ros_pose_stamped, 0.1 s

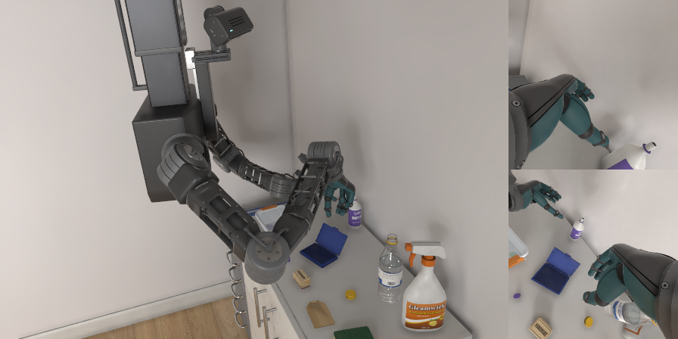R 457 -148 211, -20 -15 -97, 80 55 -25, 34, tips 15 23 124, 24 72 126, 6 71 125, -10 41 66. L 514 158 101, 86 -23 -45, -26 -97 0, 83, tips 15 1 125, 21 -96 126, 4 -99 125, -12 -98 122. Base. Camera 231 -1313 955, 0 90 -44, 100 -4 -9
right_pose: {position: {x: 0.4566, y: -0.1483, z: 0.2105}, orientation: {x: -0.460, y: -0.879, z: 0.115, w: 0.055}}
right_gripper: {position: 0.0337}
right_thumb: {thumb_x: 0.0152, thumb_y: 0.0227, thumb_z: 0.1244}
right_index: {index_x: 0.0236, index_y: 0.0715, index_z: 0.1259}
right_middle: {middle_x: 0.0065, middle_y: 0.0713, middle_z: 0.1252}
right_ring: {ring_x: -0.0101, ring_y: 0.0407, ring_z: 0.0661}
left_pose: {position: {x: 0.5144, y: 0.1578, z: 0.1014}, orientation: {x: 0.845, y: -0.111, z: 0.518, w: 0.068}}
left_gripper: {position: 0.0829}
left_thumb: {thumb_x: 0.0153, thumb_y: 0.0006, thumb_z: 0.1253}
left_index: {index_x: 0.0210, index_y: -0.0958, index_z: 0.1260}
left_middle: {middle_x: 0.0040, middle_y: -0.0987, middle_z: 0.1252}
left_ring: {ring_x: -0.0124, ring_y: -0.0979, ring_z: 0.1216}
base: {forward: 0.0000, left: 0.0000, turn_left: 0.000}

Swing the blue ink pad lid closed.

right_pose: {position: {x: 0.4662, y: -0.1062, z: 0.1785}, orientation: {x: -0.460, y: -0.879, z: 0.113, w: 0.054}}
right_thumb: {thumb_x: 0.0152, thumb_y: 0.0225, thumb_z: 0.1245}
right_index: {index_x: 0.0237, index_y: 0.0718, index_z: 0.1257}
right_middle: {middle_x: 0.0065, middle_y: 0.0712, middle_z: 0.1255}
right_ring: {ring_x: -0.0101, ring_y: 0.0409, ring_z: 0.0662}
left_pose: {position: {x: 0.5166, y: 0.1579, z: 0.0941}, orientation: {x: 0.846, y: -0.111, z: 0.518, w: 0.069}}
left_gripper: {position: 0.0859}
left_thumb: {thumb_x: 0.0153, thumb_y: 0.0035, thumb_z: 0.1243}
left_index: {index_x: 0.0210, index_y: -0.0976, index_z: 0.1257}
left_middle: {middle_x: 0.0040, middle_y: -0.0978, middle_z: 0.1252}
left_ring: {ring_x: -0.0125, ring_y: -0.0976, ring_z: 0.1216}
base: {forward: -0.0002, left: -0.0001, turn_left: 0.000}
